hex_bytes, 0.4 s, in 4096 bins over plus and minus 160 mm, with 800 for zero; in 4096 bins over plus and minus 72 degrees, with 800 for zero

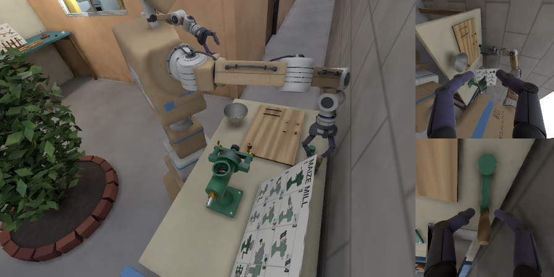R 351 679 502, -6 97 -23, 97 0 -23, 36, tips 0 -27 146, 0 26 147. L -17 428 1076, 60 38 -70, 40 -90 -16, 41, tips 0 29 146, 0 -29 146. Base. Camera 754, -10 72 69, 99 14 0

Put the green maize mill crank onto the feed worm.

82480586E8007F9808B6F800800800800800800800800800800800800AC1800800800800800800800800800
